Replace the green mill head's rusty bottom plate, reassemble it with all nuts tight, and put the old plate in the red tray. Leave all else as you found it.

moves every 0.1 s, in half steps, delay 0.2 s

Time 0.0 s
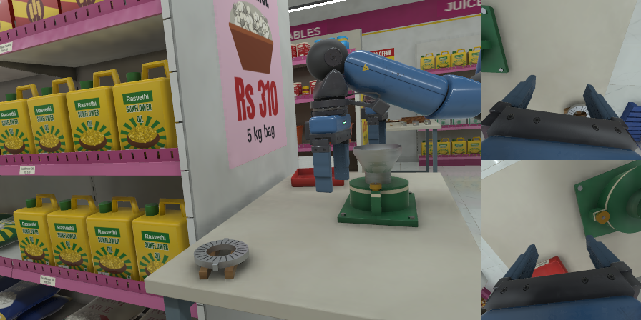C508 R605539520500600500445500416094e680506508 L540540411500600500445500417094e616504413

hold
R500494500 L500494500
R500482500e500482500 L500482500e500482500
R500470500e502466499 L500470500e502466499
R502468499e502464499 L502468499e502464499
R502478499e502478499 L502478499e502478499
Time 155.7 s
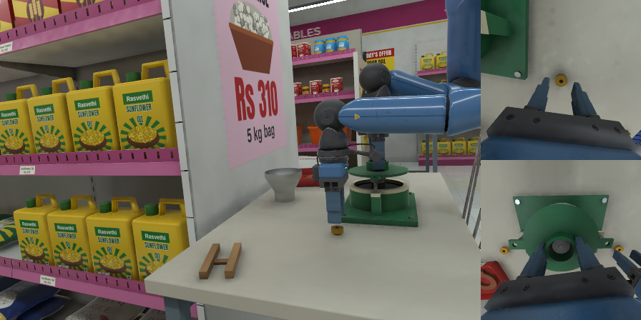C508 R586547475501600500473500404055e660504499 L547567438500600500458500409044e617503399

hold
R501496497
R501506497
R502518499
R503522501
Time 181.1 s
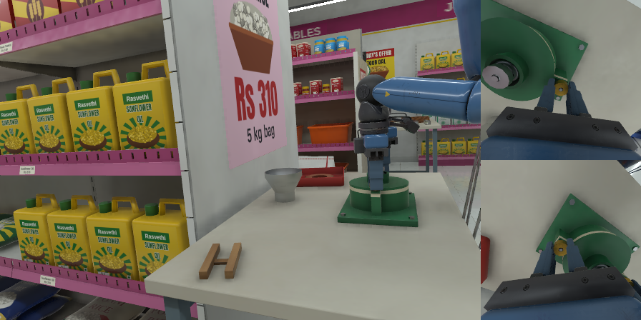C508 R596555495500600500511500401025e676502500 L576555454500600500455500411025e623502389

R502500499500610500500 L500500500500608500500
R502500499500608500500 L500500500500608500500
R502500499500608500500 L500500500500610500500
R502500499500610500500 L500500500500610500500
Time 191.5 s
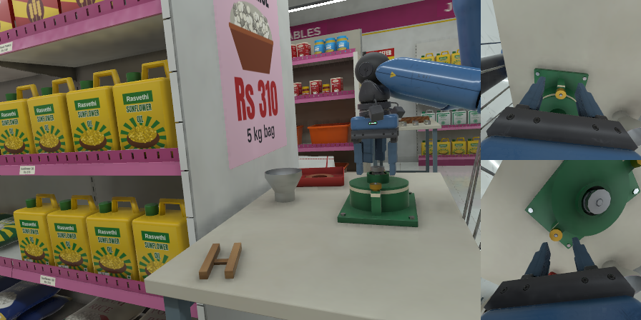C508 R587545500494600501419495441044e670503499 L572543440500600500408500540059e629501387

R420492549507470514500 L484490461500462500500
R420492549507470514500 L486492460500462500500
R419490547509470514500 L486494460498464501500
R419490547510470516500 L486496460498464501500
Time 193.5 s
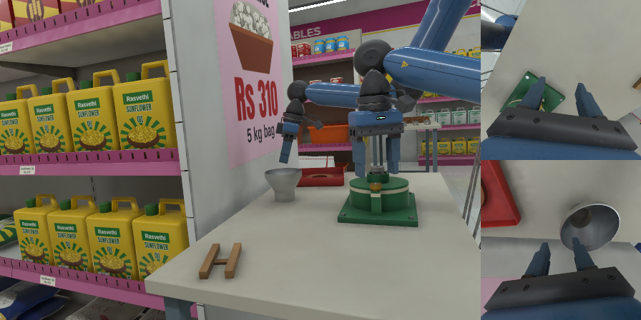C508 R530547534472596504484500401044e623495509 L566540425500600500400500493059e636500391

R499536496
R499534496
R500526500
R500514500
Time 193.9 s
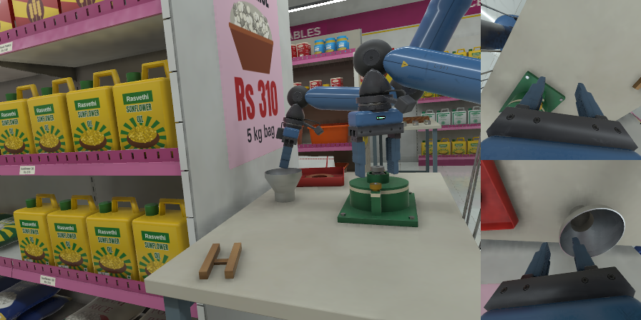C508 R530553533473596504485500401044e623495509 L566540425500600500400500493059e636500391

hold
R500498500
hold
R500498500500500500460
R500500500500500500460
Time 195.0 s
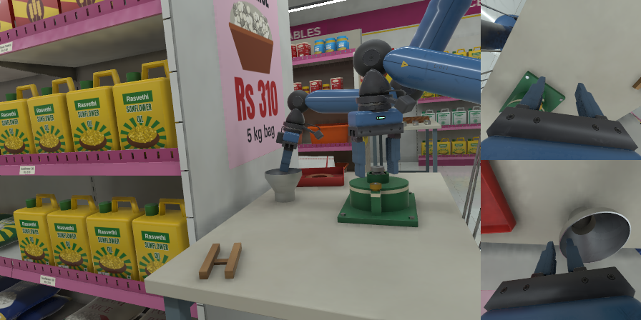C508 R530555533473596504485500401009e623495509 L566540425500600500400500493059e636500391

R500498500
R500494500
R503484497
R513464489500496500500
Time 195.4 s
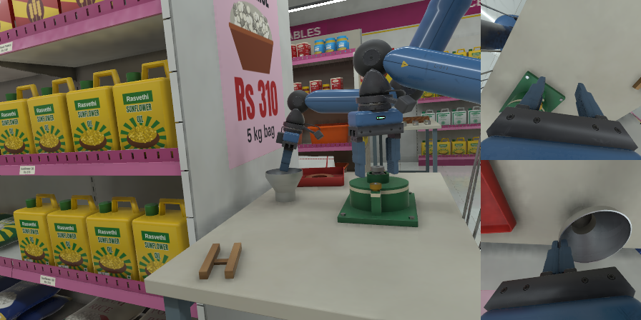C508 R530554533473596504485500401004e623495509 L566540425500600500400500493059e636500391

R526446478500492500500
R546438461500490500500
R560438447500488500500
R568444440498486501500
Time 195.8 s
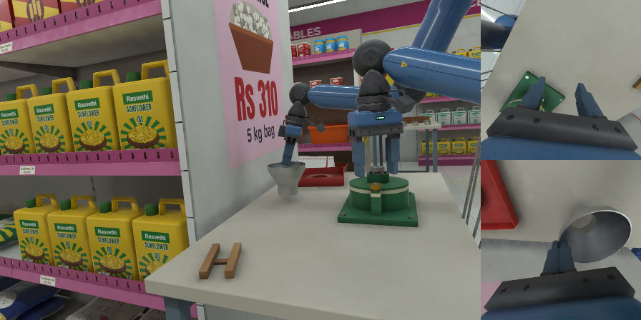C508 R534546530472596504489501401004e629498507 L566540425500600500400500493059e636500391

R570448440498486501500
R572450439499486498500
R572450439499486498500
R571450437500486500500
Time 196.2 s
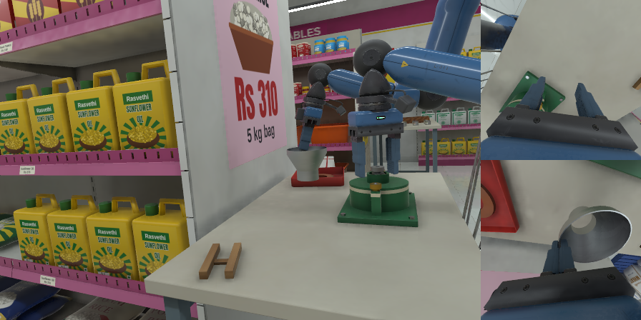C508 R549533517472596501499501400004e642502502 L566540425500600500400500493059e636500391

R571450437498488501500
R573452436497488499500
R573458436499486498500
R568476440499488498500
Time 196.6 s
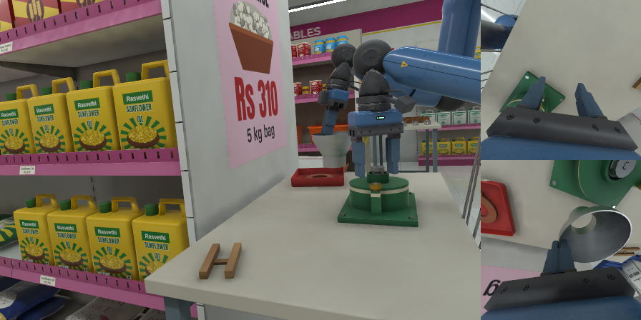C508 R565522504472596498509501400004e653503499 L566540425500600500400500493059e636500391

R562494447497490499500
R551516457498490501500
R538534468498492501500
R520540485499494498500
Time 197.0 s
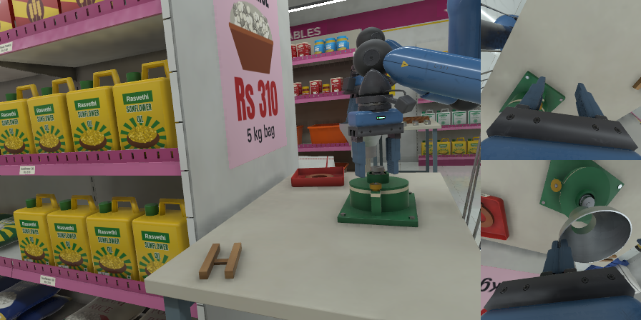C508 R579519491473596496518501402004e665503500 L566540425500600500400500493059e636500391

R507534495
R500520500
hold
R499498498498500501500
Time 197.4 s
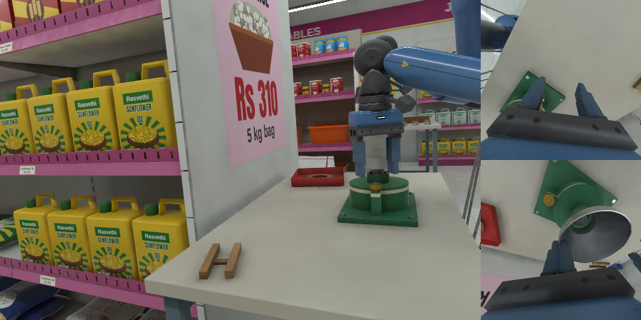C508 R583527488473596495521501402004e671503500 L566540425500600500400500493059e636500391

hold
hold
R497498499
R495500498
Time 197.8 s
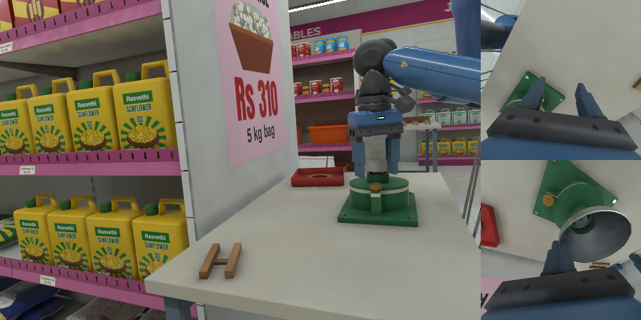C508 R583527488473596494521500402004e671503500 L566540425500600500400500493059e636500391

hold
R499504498
R502512499
R502520499
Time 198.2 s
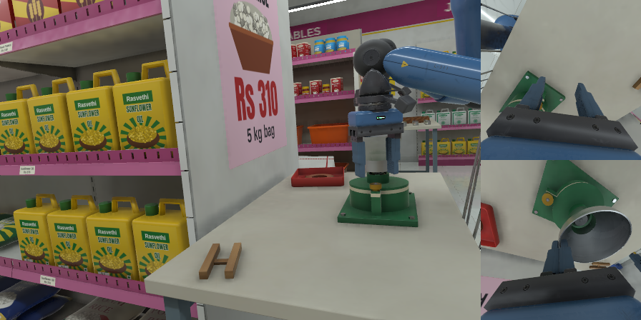C508 R582527488473596494522500402004e671503500 L566540425500600500400500493059e636500391

R502524499
R500526500
R500522500
R500516500
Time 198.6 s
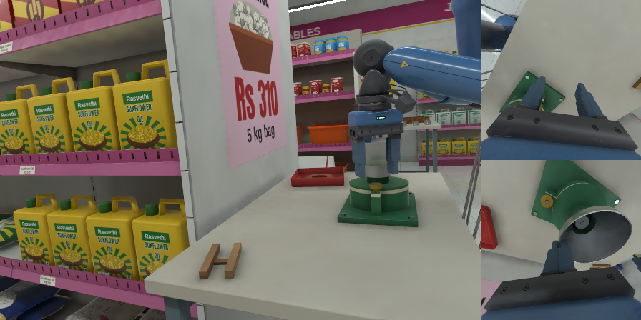C508 R582532488473596494521500402004e673502501 L566540425500600500400500493059e636500391

R500508500
hold
R502500499
hold
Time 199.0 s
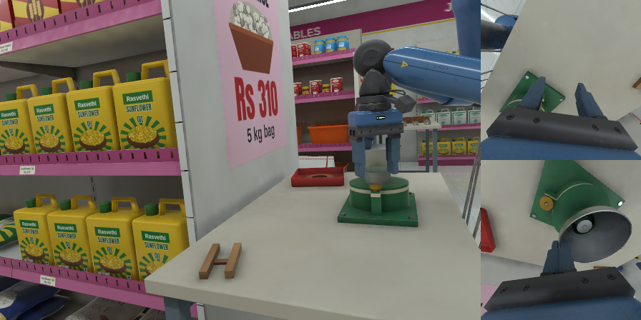C508 R582535488473596494522500402004e674502501 L566540425500600500400500493059e636500391

R500502500500500500540
R500502500500500500540
R500502500500500500540
R500502500500500500540
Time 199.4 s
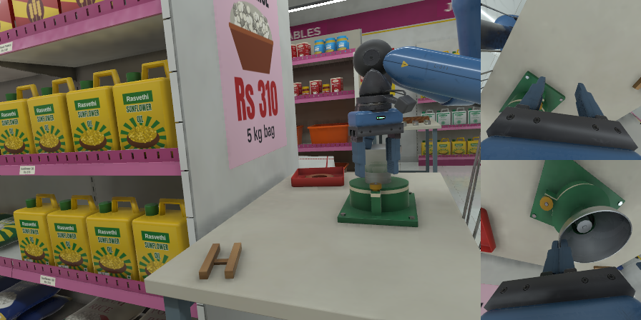C508 R582535488473596494521500402005e674502501 L566540425500600500400500493059e636500391

R500498500500500500540
hold
hold
hold
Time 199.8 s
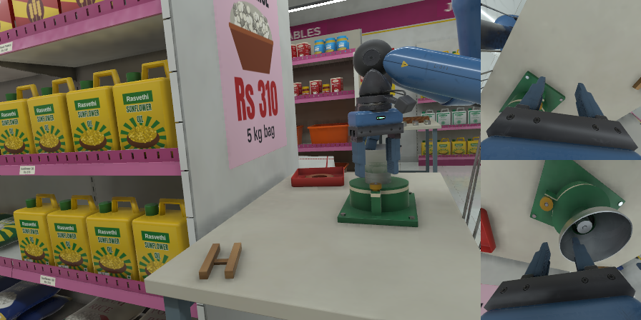C508 R582535488473596494521500402058e674502501 L566540425500600500400500493059e636500391

R500496500
R500480500
R501464502
R511460513500504500500
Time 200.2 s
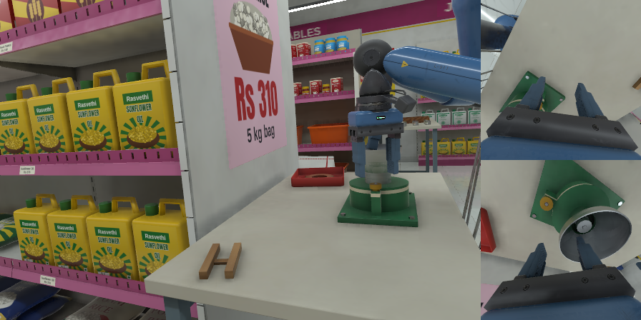C508 R582533488473596494521500402060e674502501 L566540425500600500400500493059e636500391

R525464529499508498500
R544472553499512498500
R558478571500516500500
R564484580500518500500
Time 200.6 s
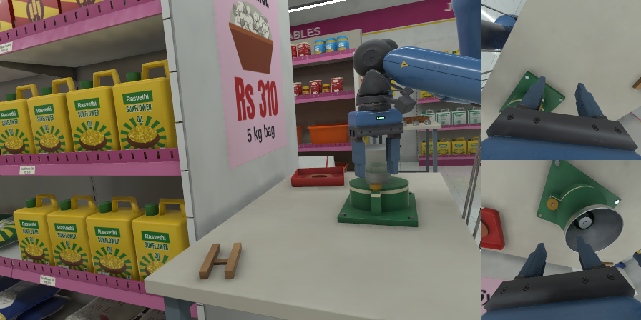C508 R588526495473596495516500401060e676502499 L566540425500600500400500493059e636500391

R566488581502518499500
R564496580502516499500
R560504575502516499500
R546508558502514499500
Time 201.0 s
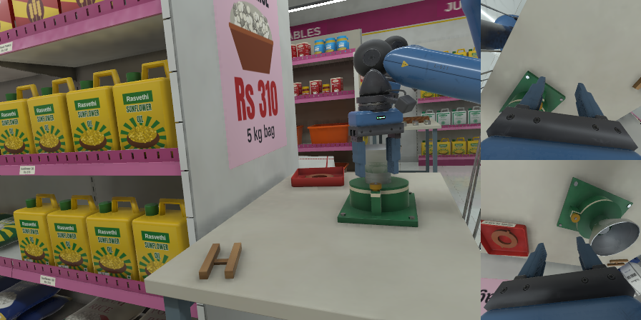C508 R603523514472596499502499400060e687499490 L566540425500600500400500493059e636500391

R532508542502510499500
R517504524
R507502508
hold
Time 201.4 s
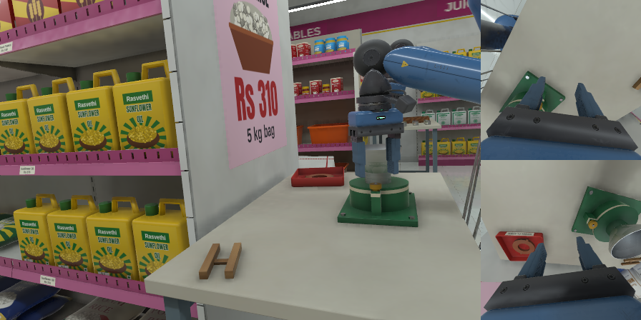C508 R609524522472596501496500400060e688497480 L566540425500600500400500493059e636500391

R500500500
hold
hold
hold
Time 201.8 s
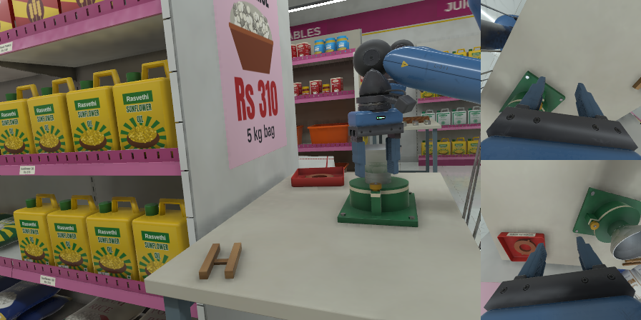C508 R609524522473596501496500400060e688497480 L566540425500600500400500493059e636500391

hold
hold
hold
hold
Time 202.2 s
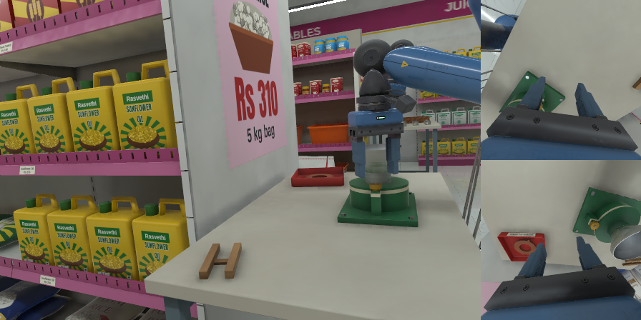C508 R609524522473596502496500400060e688497480 L566540425500600500400500493059e636500391

done
